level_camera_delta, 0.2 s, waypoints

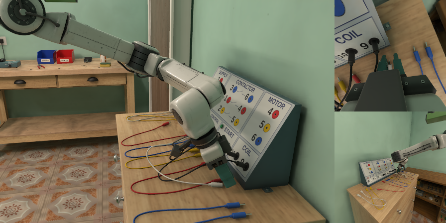R 165 420 659, 50 87 -1, -1 0 -100, 20. Base. Camera 451, 0 33 94, 100 -1 0

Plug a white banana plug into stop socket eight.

R500508501500500500501 B500500500
